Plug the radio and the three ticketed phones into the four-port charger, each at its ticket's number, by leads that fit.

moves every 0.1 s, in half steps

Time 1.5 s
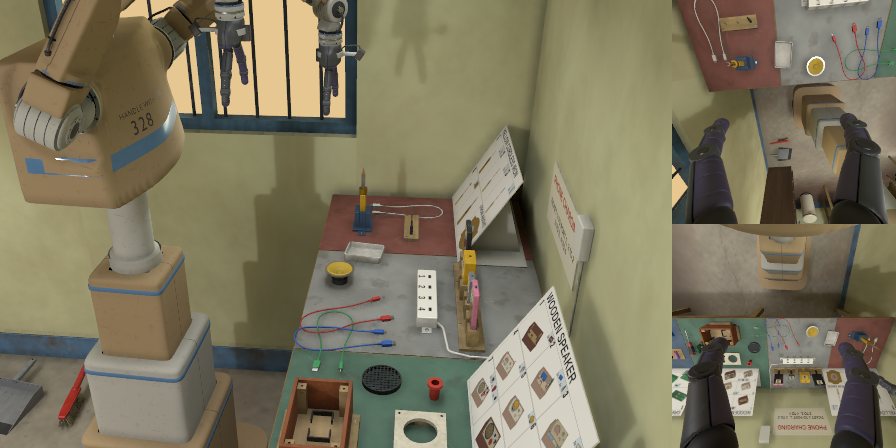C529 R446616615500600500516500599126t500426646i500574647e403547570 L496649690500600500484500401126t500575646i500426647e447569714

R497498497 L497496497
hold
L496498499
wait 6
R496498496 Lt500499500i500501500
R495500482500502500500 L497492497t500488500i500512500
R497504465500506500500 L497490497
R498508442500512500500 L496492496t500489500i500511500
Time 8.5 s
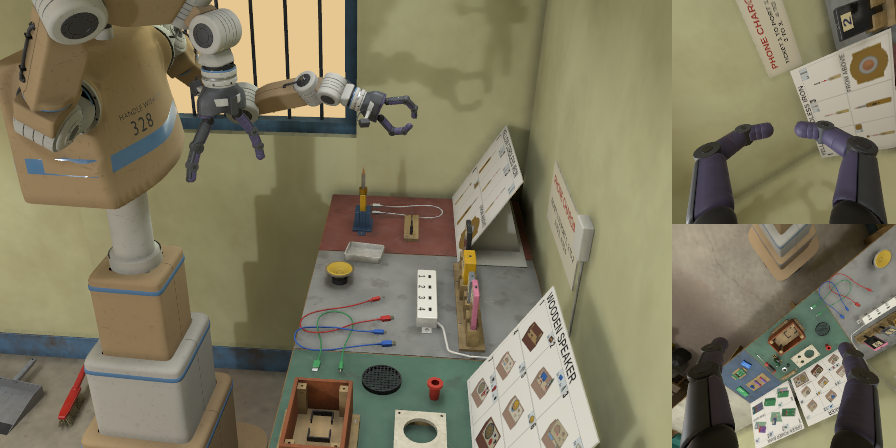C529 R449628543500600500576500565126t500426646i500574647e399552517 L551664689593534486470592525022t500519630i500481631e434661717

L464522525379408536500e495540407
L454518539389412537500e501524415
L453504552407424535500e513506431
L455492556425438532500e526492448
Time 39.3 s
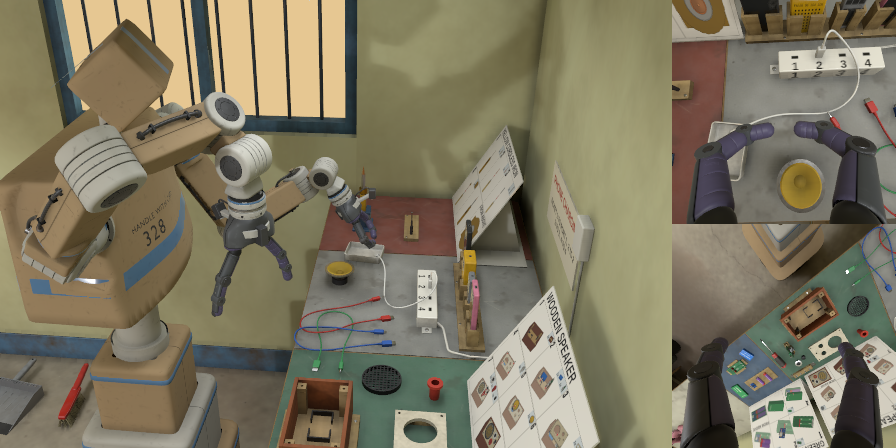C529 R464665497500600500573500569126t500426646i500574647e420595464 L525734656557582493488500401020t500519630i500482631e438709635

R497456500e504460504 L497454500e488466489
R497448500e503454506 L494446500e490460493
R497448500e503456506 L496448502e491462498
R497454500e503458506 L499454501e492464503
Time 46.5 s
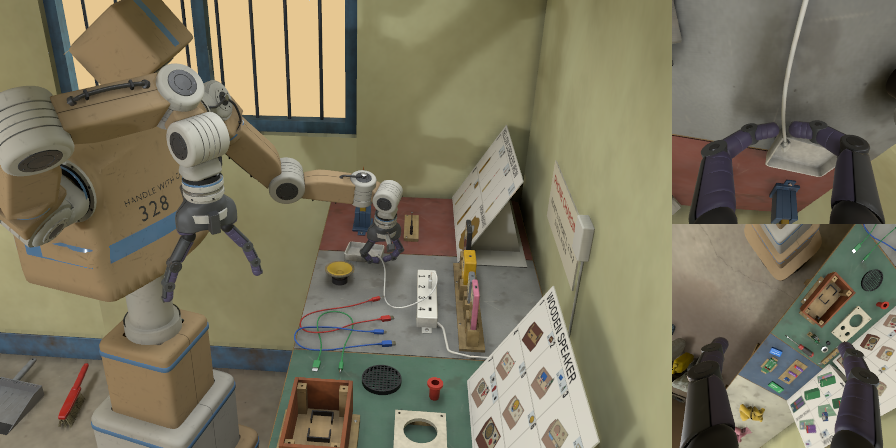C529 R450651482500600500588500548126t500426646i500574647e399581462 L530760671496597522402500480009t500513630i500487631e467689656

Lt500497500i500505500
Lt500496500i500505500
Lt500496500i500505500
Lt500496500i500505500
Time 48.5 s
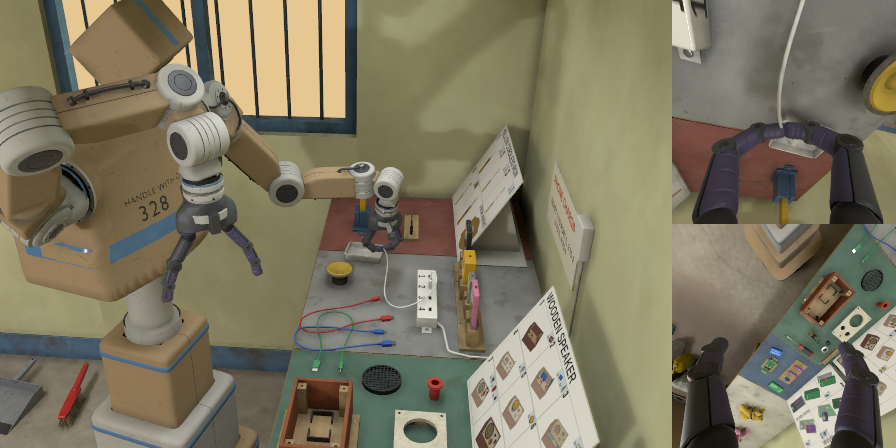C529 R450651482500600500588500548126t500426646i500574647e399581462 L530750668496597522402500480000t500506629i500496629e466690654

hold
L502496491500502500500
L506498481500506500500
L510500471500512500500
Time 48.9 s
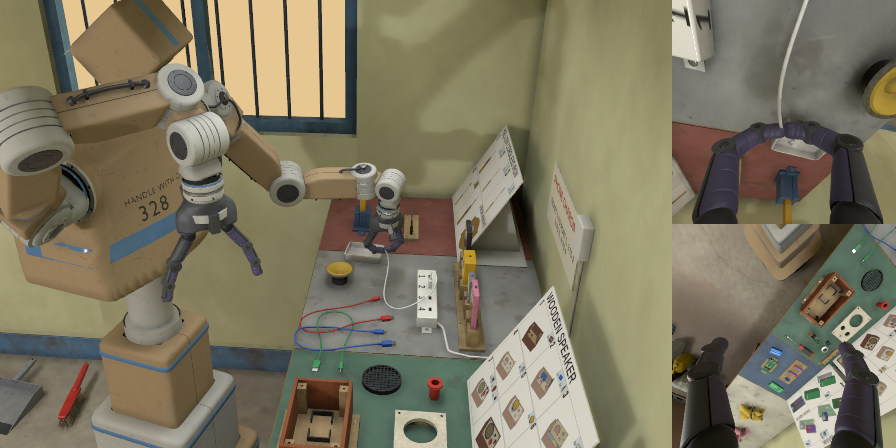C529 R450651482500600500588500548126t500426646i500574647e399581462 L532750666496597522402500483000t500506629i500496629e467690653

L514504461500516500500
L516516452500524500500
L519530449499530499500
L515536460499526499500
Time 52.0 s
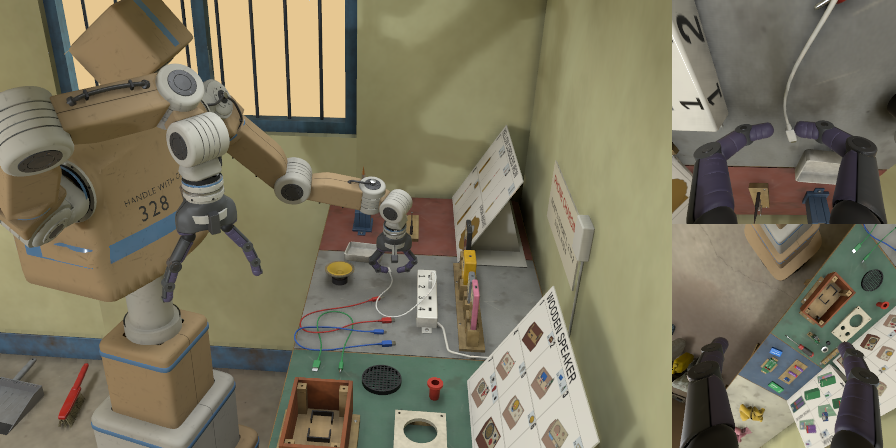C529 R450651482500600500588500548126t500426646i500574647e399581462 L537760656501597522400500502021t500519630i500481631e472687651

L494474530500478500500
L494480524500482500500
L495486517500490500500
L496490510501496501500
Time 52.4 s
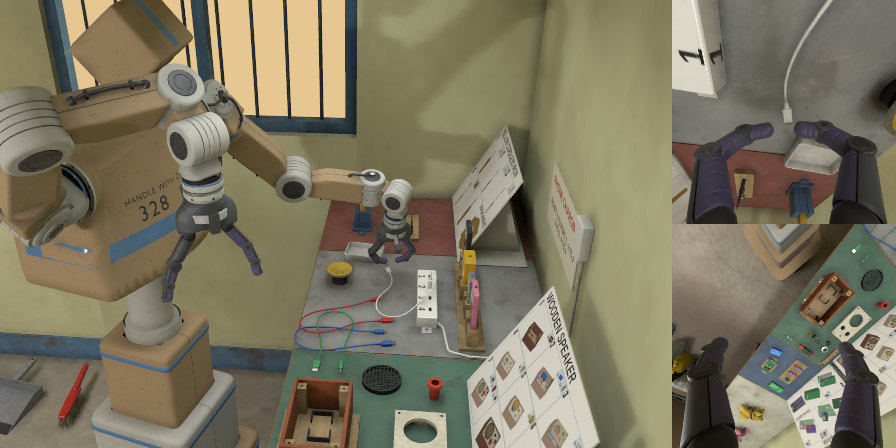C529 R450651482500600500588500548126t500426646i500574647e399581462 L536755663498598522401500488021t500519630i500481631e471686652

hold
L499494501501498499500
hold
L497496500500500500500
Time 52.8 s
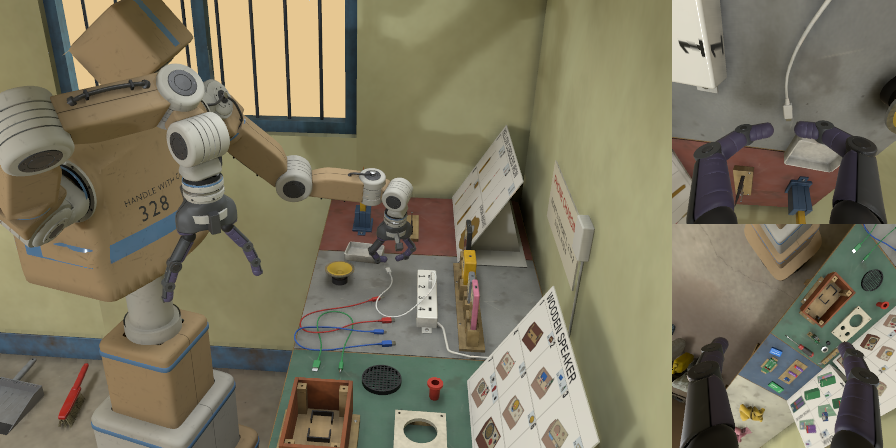C529 R450651482500600500588500548126t500426646i500574647e399581462 L536755663497597522401500486021t500519630i500481631e472686653

hold
hold
L493510499500496500500
L490524499500492500500
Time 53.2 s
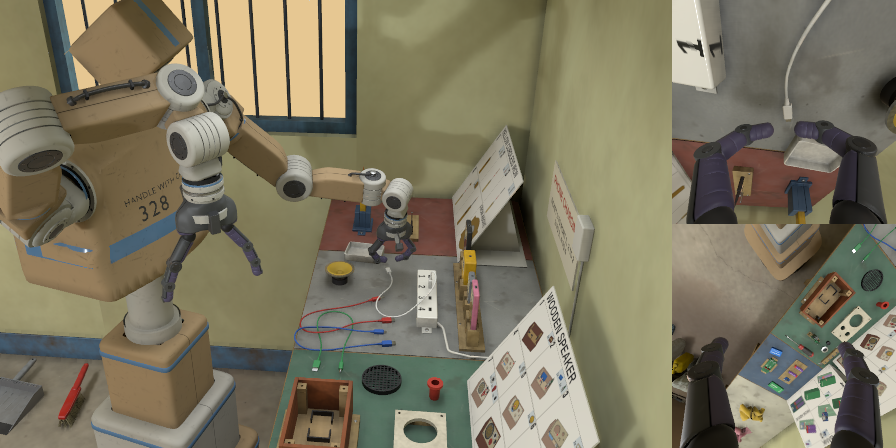C529 R450651482500600500588500548126t500426646i500574647e399581462 L536756663497597522401500486021t500519630i500481631e472686652

L490532502500492500500
L493530502
L494524500500498497500
L496516499
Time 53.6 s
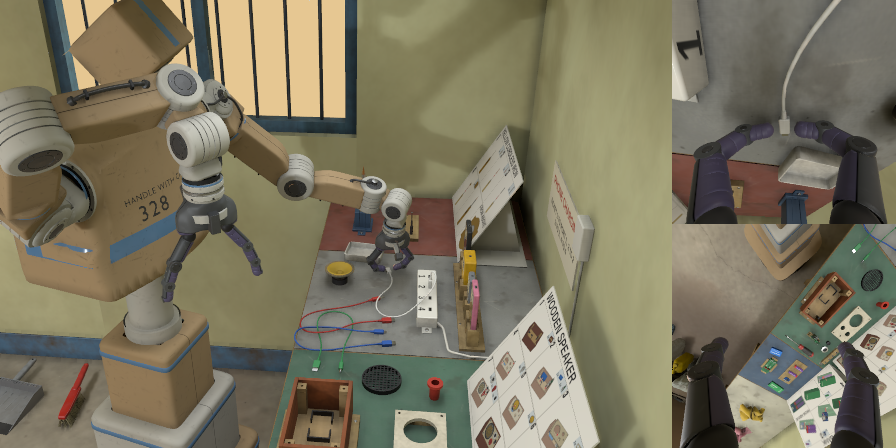C529 R450651482500600500588500548126t500426646i500574647e399581462 L535762664496597522402500482021t500519630i500481631e473685652

L496508499
L496502499500500500500
hold
hold
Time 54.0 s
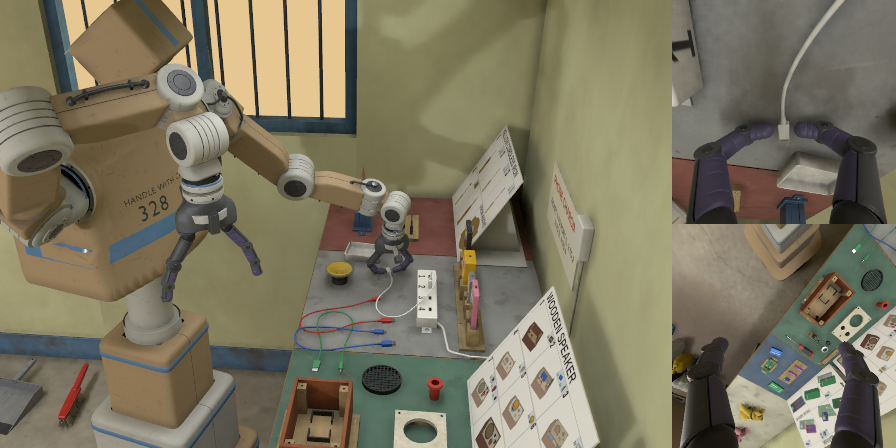C529 R450651482500600500588500548126t500426646i500574647e399581462 L535764664496597522402500481020t500519630i500482630e473685652

Lt500496500i500505500
hold
hold
Lt500497501i500504501
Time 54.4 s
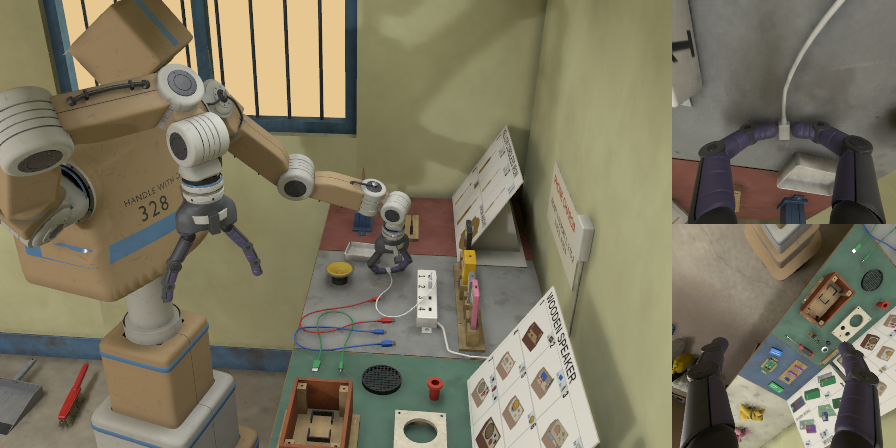C529 R450651482500600500588500548126t500426646i500574647e399581462 L535765664496597522402500481012t500515629i500486630e473685652

Li500504501
Lt500497501i500504501
Lt500499499i500504498
Lt500494495i500512492
Lt500489492i500520486
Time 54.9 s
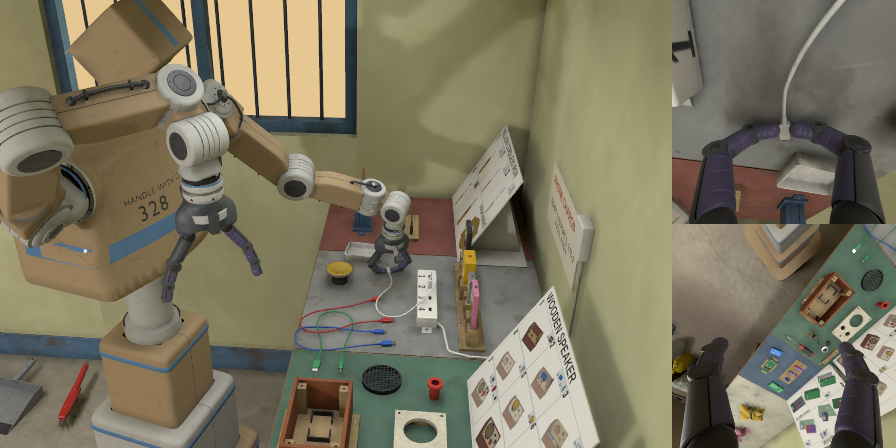C529 R450651482500600500588500548126t500426646i500574647e399581462 L535765664496597522402500481008t500513629i500489630e473685652

Lt500488492i500520486
L497494500t500490495i500517491
L499486499t500492496i500514493
L499474499t500495498i500510496
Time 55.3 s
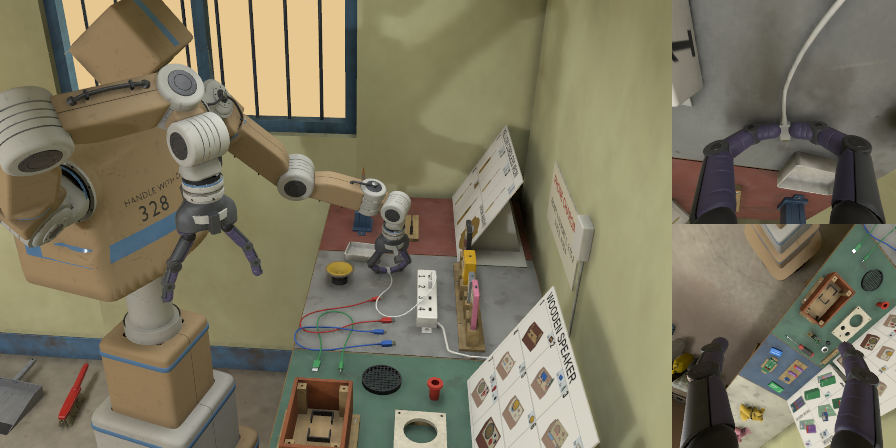C529 R450651482500600500588500548126t500426646i500574647e399581462 L535764664496597522402500482007t500513629i500489630e473685652

L496456499498500496500
L496442499498500490500t500494497i500510494
L499432499496502475500i500511493
L499426499492502461500t500492496i500513492
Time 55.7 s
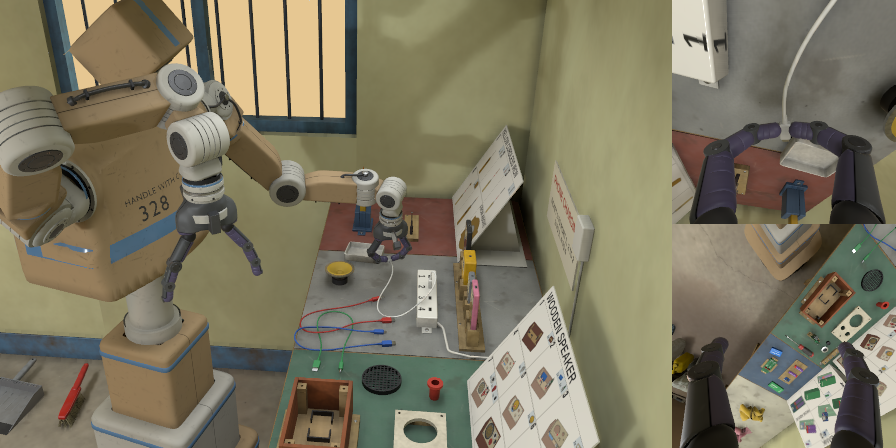C529 R450651482500600500588500548126t500426646i500574647e399581462 L536753663506598520402510482007t500513629i500490630e465691653

L499426501490500454500t500490494i500515490
L501430501489498450500t500489493i500517488
L506436500487496448500t500488493i500519487e438528488
L508438500485494448500t500486491i500521485
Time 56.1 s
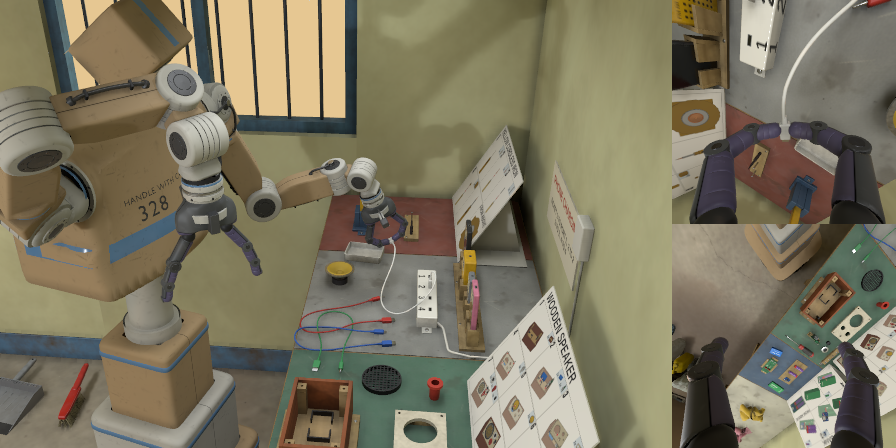C529 R450651482500600500588500548126t500426646i500574647e399581462 L537738663540591513412542479007t500513629i500489630e450700650

L511442499482492451500
L514444499479490452500t500485491i500522484
L517446499475488453500
L520448499472488456500
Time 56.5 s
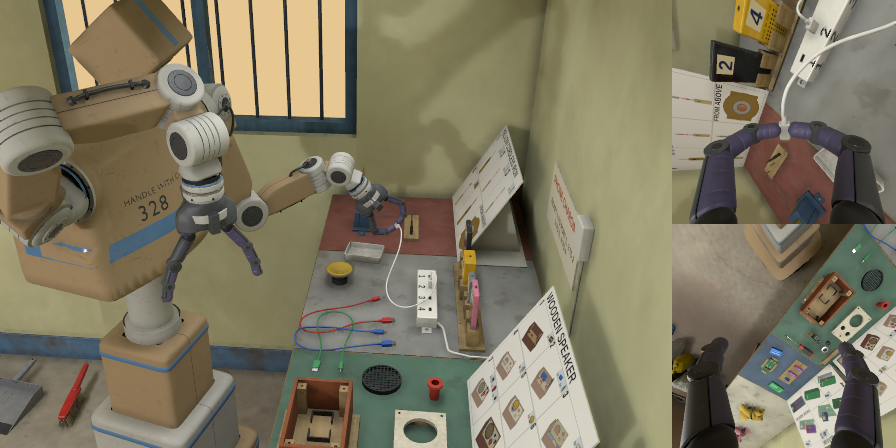C529 R450651482500600500588500548126t500426646i500574647e399581462 L541728663566575506430564467007t500513629i500489630e442703642

L524450497468486461500e498502469
L528452499464486462500
L534456498461486465500t500487492i500521486
L538460497459486468500t500486491i500523484
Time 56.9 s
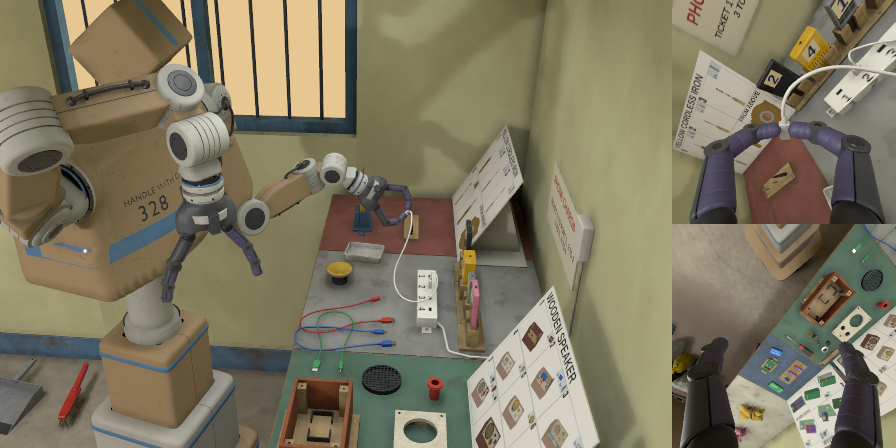C529 R450651482500600500588500548126t500426646i500574647e399581462 L548716662586551497457569442007t500513629i500489630e443703636

L541466496456486474500t500487492i500521486
L544472496455486478500t500486491i500523484
L549474496454486480500
L552478496452488484500
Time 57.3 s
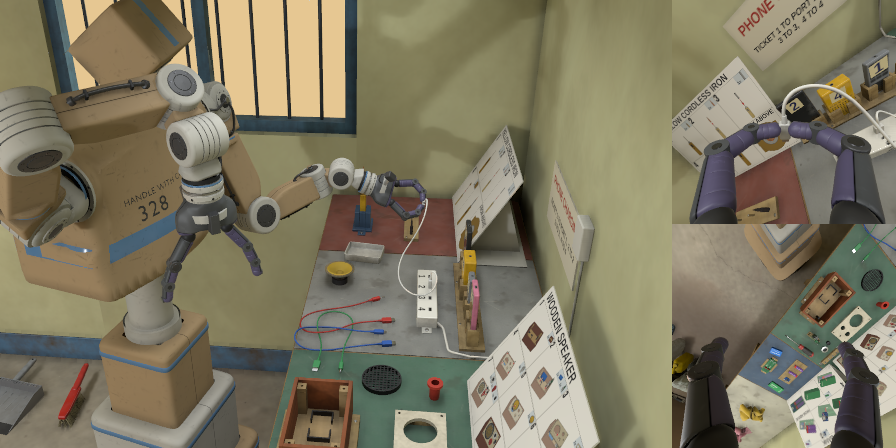C529 R450651482500600500588500548126t500426646i500574647e399581462 L557711661593536493473554420007t500513629i500489630e450701633

L555482496451488488500
L559486494449488491500
L565490491449490494500
L569498492452490497500
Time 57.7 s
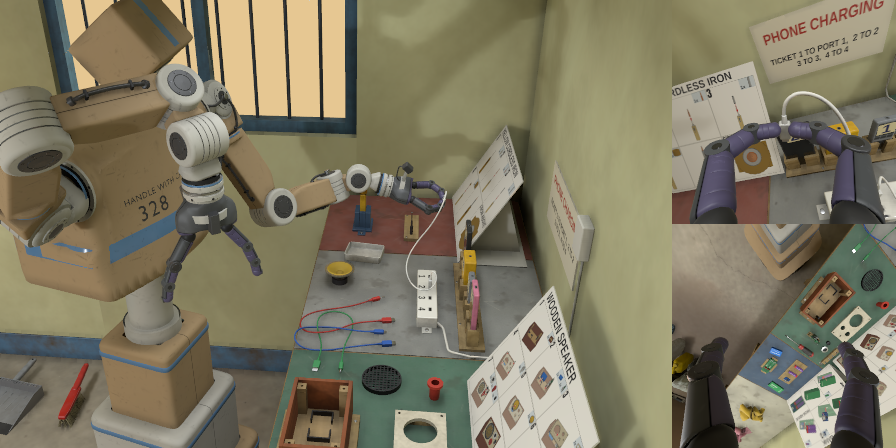C529 R450651482500600500588500548126t500426646i500574647e399581462 L572707660597523489485518403007t500513630i500489630e461695632

L572514492466492499500
L565528494480496501500
L545532495492498500500
L521530497
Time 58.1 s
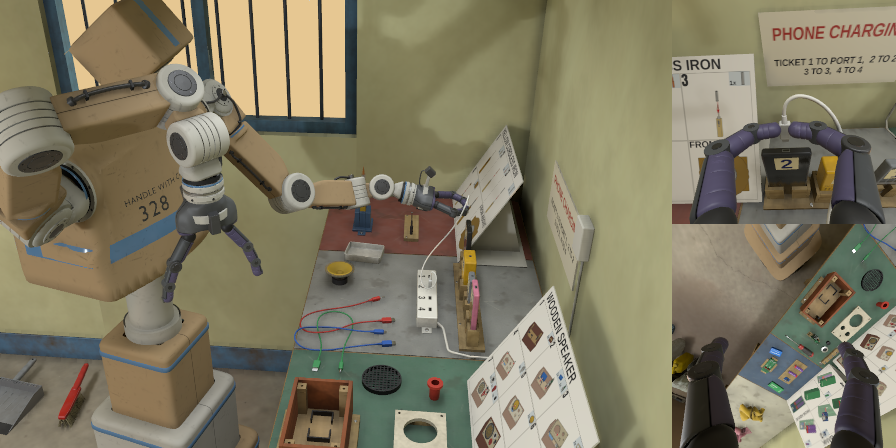C529 R450651482500600500588500548126t500426646i500574647e399581462 L586712659597520489488500401007t500513630i500489631e471689638

L507522498
L501512499t500486492i500521486
Lt500490494i500516490
L499500499t500493496i500512493
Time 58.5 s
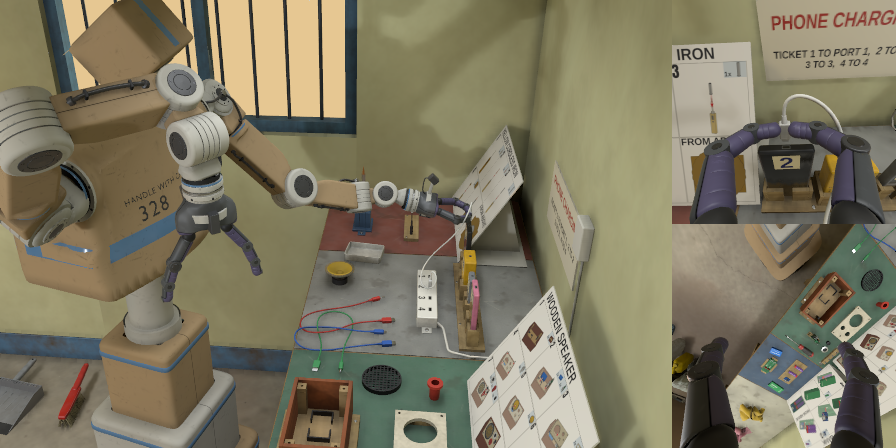C529 R450651482500600500588500548126t500426646i500574647e399581462 L588717659597520489489500401007t500512630i500489631e472688641

hold
hold
hold
L496500499
L494504497
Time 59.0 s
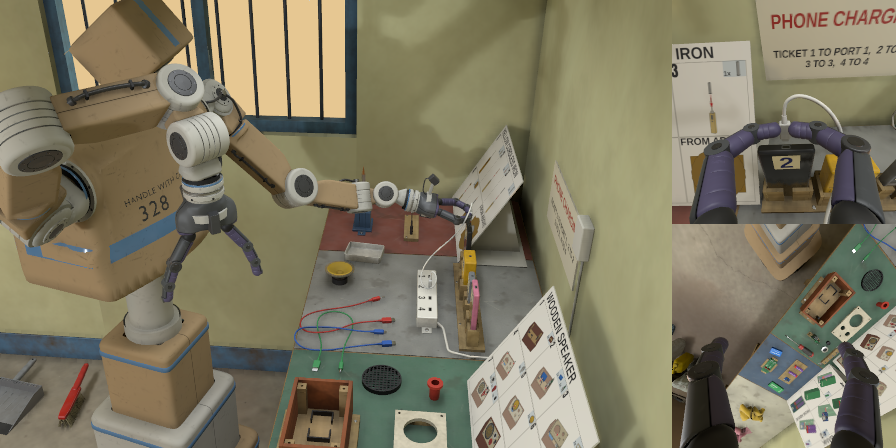C529 R450651482500600500588500548126t500426646i500574647e399581462 L588717659597520489489500401007t500513630i500489631e472687641

L496506499
L496506499
L497506500
L497506500
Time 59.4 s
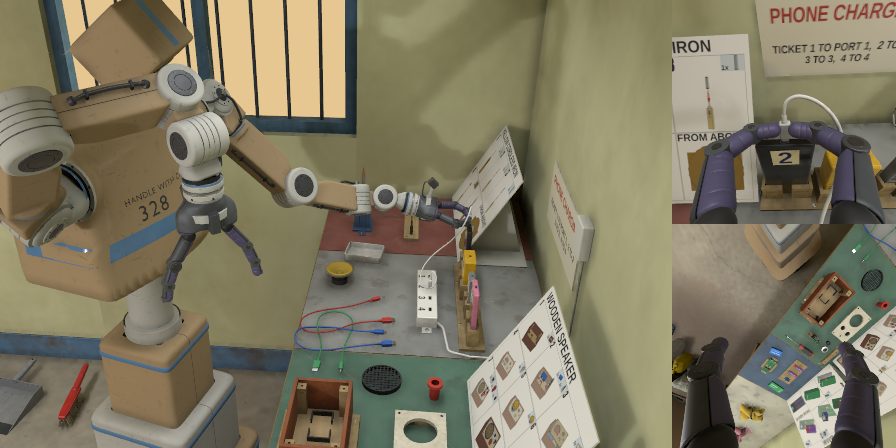C529 R450651482500600500588500548126t500426646i500574647e399581462 L588720659597520489489500401007t500513630i500489631e472687642

L497506500
L499508499t500492496i500513493
L499510499t500490495i500515491
L499512499t500489494i500518489
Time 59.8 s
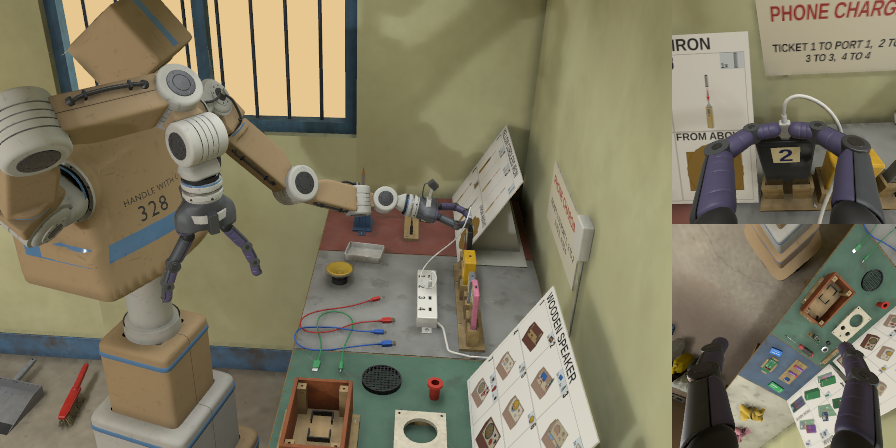C529 R450651482500600500588500548126t500426646i500574647e399581462 L588721659597520489489500401007t500513630i500489631e473687644

L499514499t500488492i500520487
L499516499t500486491i500522485
Lt500485490i500523483
hold
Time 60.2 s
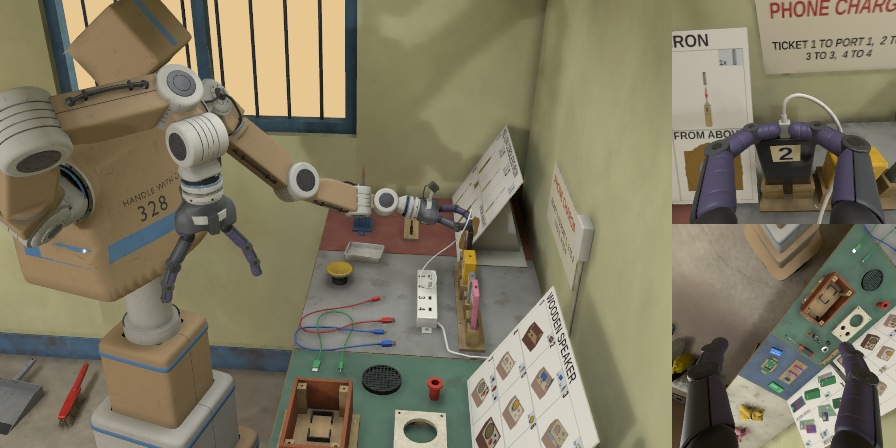C529 R450651482500600500588500548126t500426646i500574647e400581462 L589722659597520489489500401007t500513630i500489631e474686645

hold
L496502499t500487492i500521486
L496498499500500500500t500495496i500510493
L497496500t500504499i500497498
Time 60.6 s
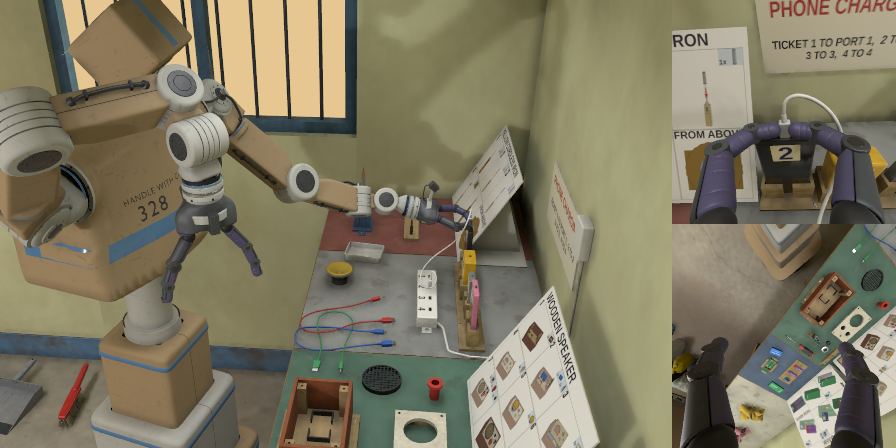C529 R450652482500600500588500548126t500426646i500574647e400581462 L588722659597520489489501401007t500513630i500489631e473686645

L494496500t500507500i500492500
L487492499t500508502i500490501
L479484500
L463470502t500502501i500497501
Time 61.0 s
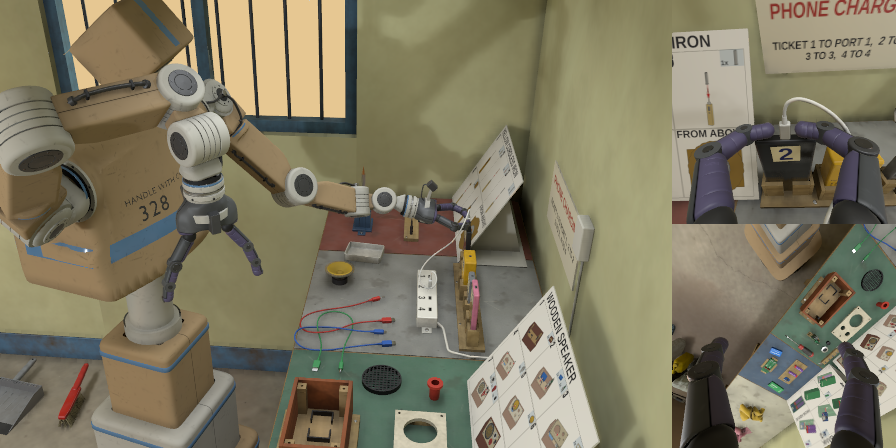C529 R450651482500600500588500548126t500426646i500574647e399581462 L587721659597520489489500401023t500520630i500481630e471688642

L451458504501500499500
L444442506514502502500t500499499i500501500
L444434503529506504500e470518459
L448446489540510506500
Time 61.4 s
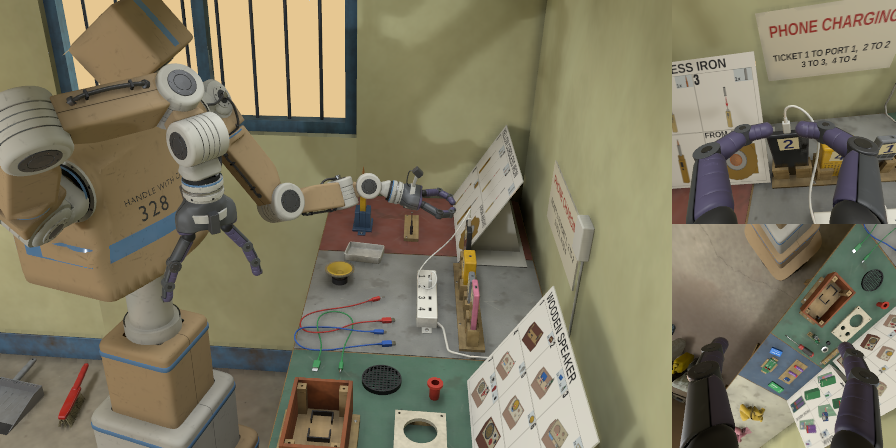C529 R450651482500600500588500548126t500426646i500574647e399581462 L577712660597522490488507401023t500520630i500481631e464694632

L455466473549512509500
L460488464553514510500
L461504460553516510500
L465512461550518510500
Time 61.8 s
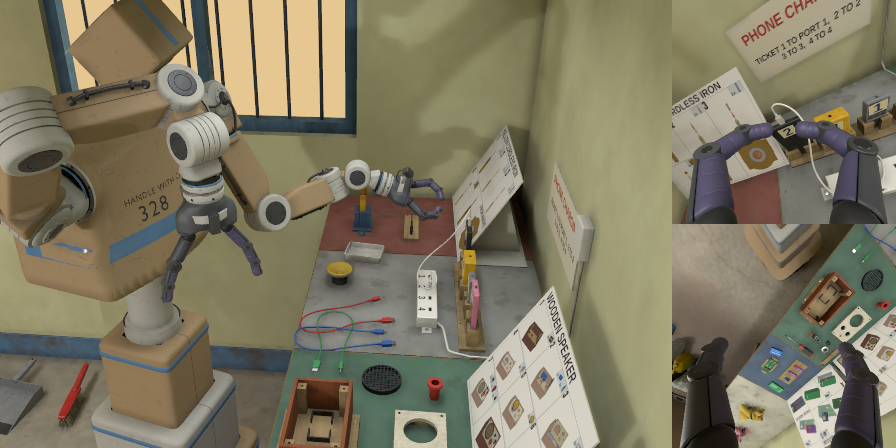C529 R450651482500600500588500548126t500426646i500574647e399581462 L567708653593535491476544414022t500520630i500481631e455698628

L467514462552518511500
L470516465552520511500
L471518466552522511500
L471516469549524512500
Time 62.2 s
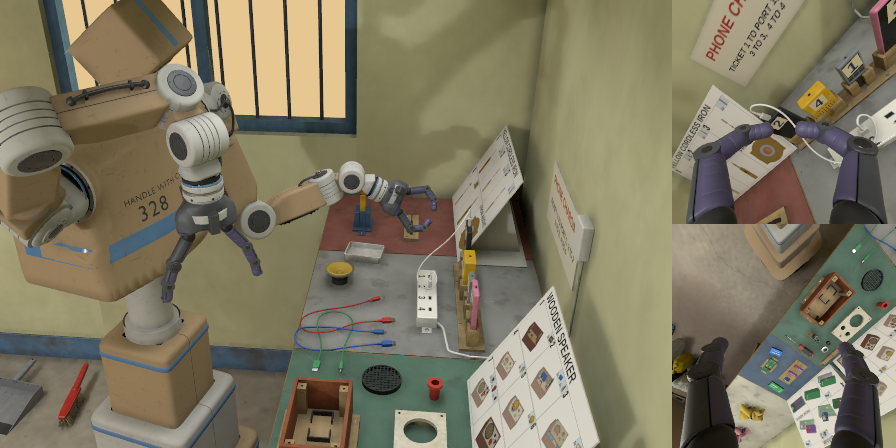C529 R450651482500600500588500548126t500426646i500574647e399581462 L561711646589545493462567437022t500520630i500481631e447701628

L471516469547524513500
L473516470546526512500
L474516472546528512500
L476518470546528515500
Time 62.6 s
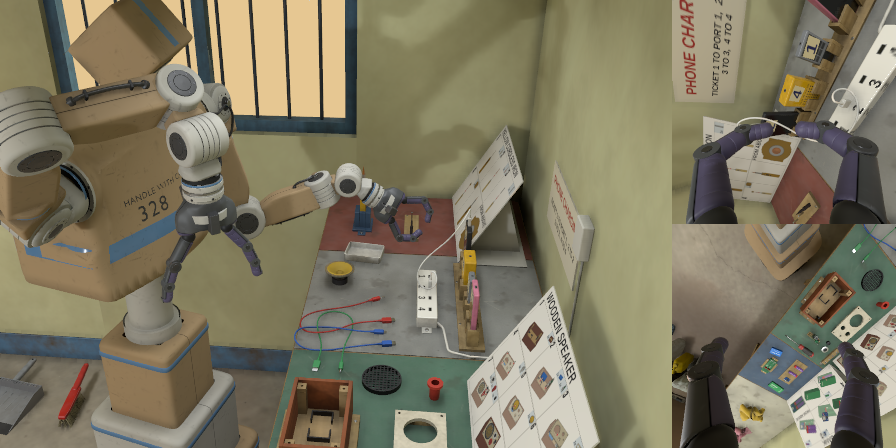C529 R450651482500600500588500548126t500426646i500574647e399581462 L555716638583556495444580477022t500520630i500481631e442703635

L476518470545528516500
L476516470543532515500
L474516472542534513500
L474518472540534515500
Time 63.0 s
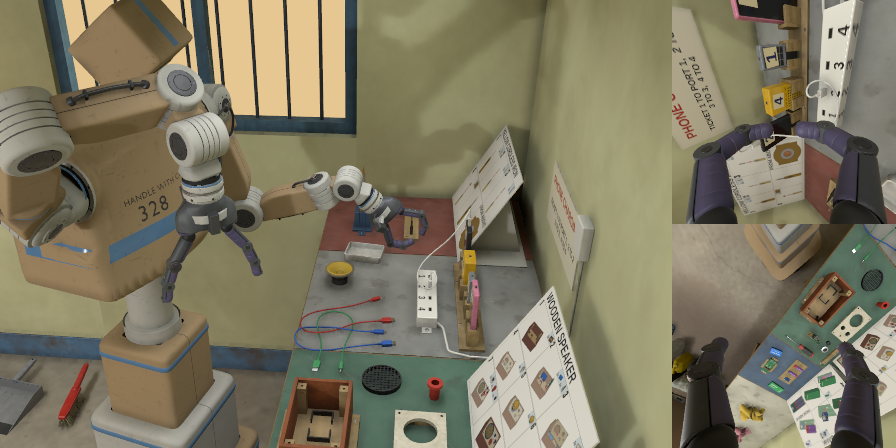C529 R450651482500600500588500548126t500426646i500574647e399581462 L550721632575566497435574517022t500520630i500481631e442703646

L476520470540534515500
L476520470539536516500
L476520470536538517500
L474520469535538515500
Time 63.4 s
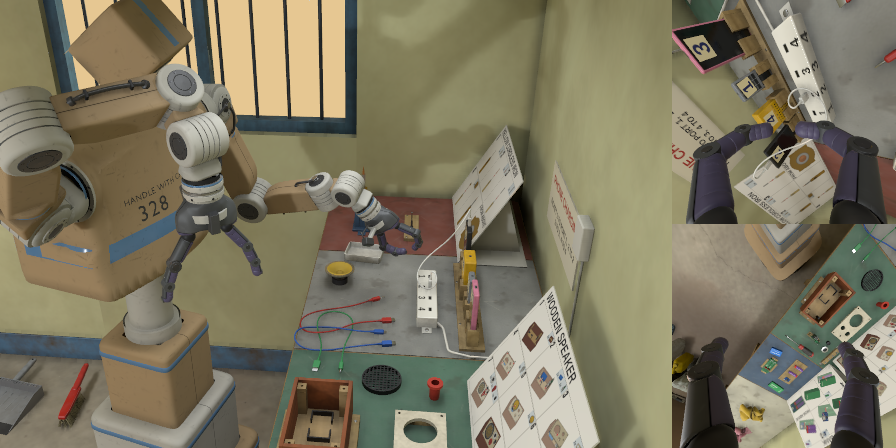C529 R450651482500600500588500548126t500426646i500574647e399581462 L545726625566575499437556554022t500520630i500481631e446701652

L476522467535538515500
L476524467533540517500
L473526467532542518500
L471530466532542518500
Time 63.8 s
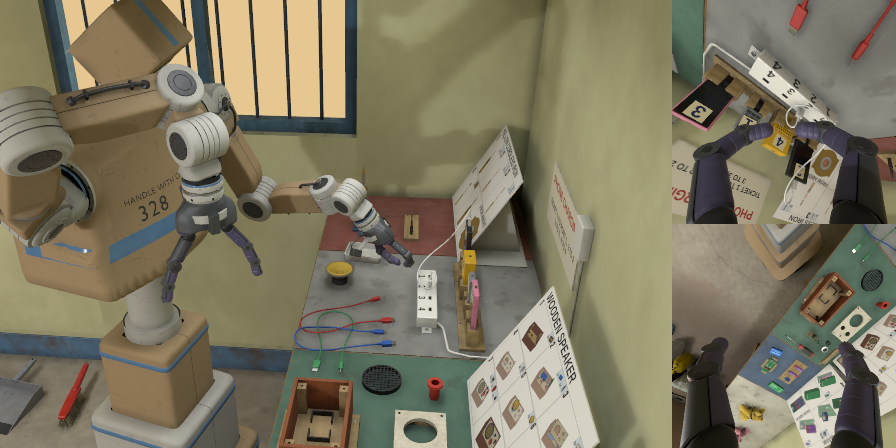C529 R450651482500600500588500548126t500426646i500574647e399581462 L539732618557582501453531582022t500520630i500481631e450699651

L470534465531544520500
L471540463528544520500
L468548461525542517500
L471554466518534513500
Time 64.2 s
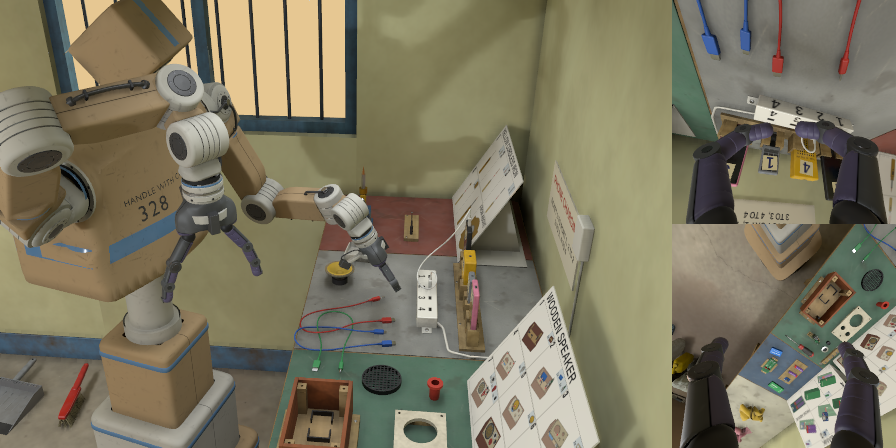C529 R450651482500600500588500548126t500426646i500574647e399581462 L534740611547588504476509597022t500520630i500481631e453699647

L476556473512522511500
L482548481506512505500
L490536491
L494522497
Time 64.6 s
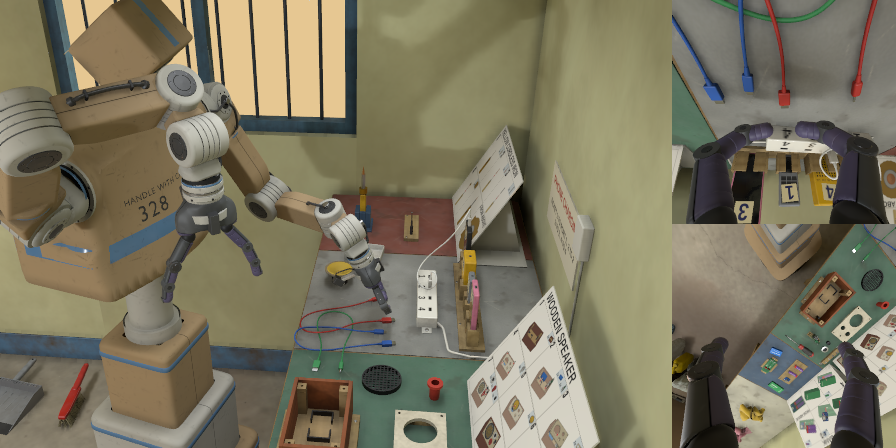C529 R450651482500600500588500548126t500426646i500574647e399581462 L529753606542591505490500600022t500520630i500481631e455698649

L497510500
hold
L499500499
hold
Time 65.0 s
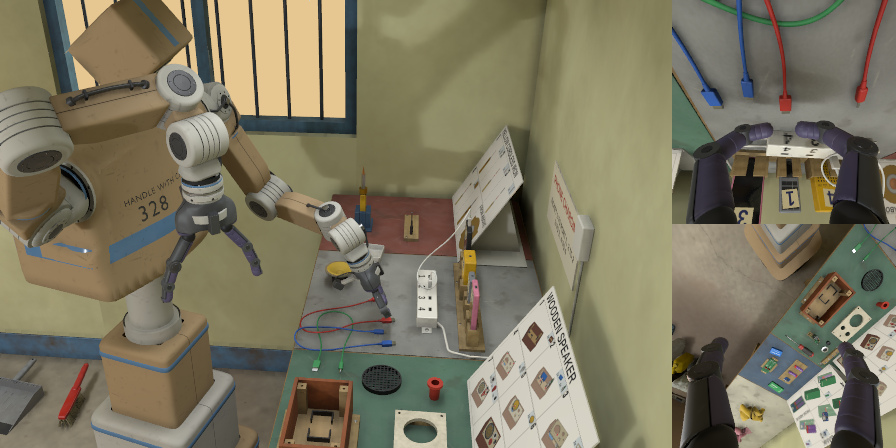C529 R450651482500600500588500548126t500426646i500574647e399581462 L529754606542591504490500600022t500520630i500481631e456697649

hold
L499496501
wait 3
L497498503
hold
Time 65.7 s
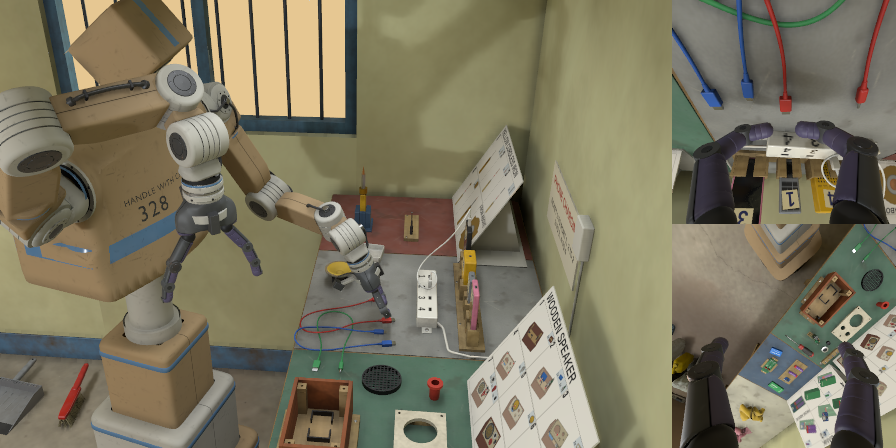C529 R450651482500600500588500548126t500426646i500574647e399581462 L529755606542591504490500599022t500520630i500481631e456697649

hold
hold
L497510503
L497522506
L497526506
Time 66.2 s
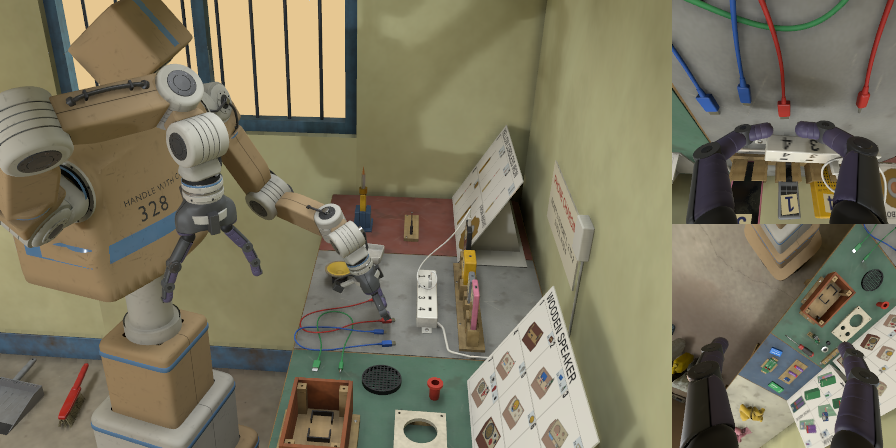C529 R450651482500600500588500548126t500426646i500574647e399581462 L529757606542591504490500600022t500520630i500481631e456697650

L496526507
L496524504
L497520500
L497514500
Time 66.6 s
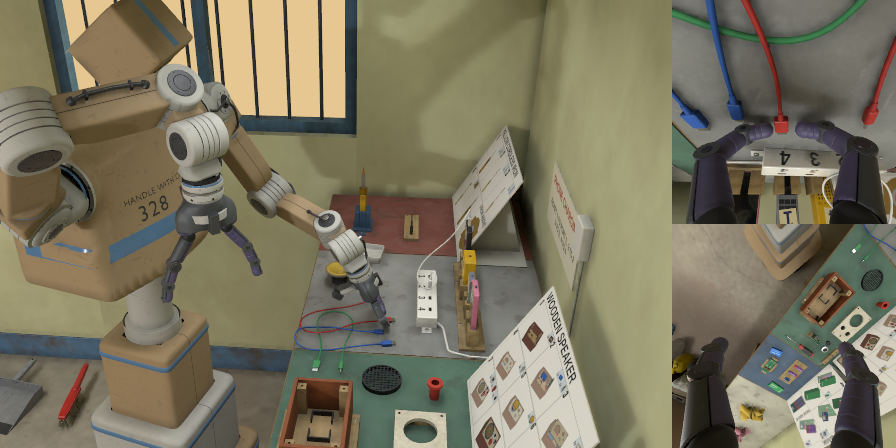C529 R450651482500600500588500548126t500426646i500574647e399581462 L529763607542591504490500599022t500520630i500481631e457697651

L497506500
hold
L499500501
hold
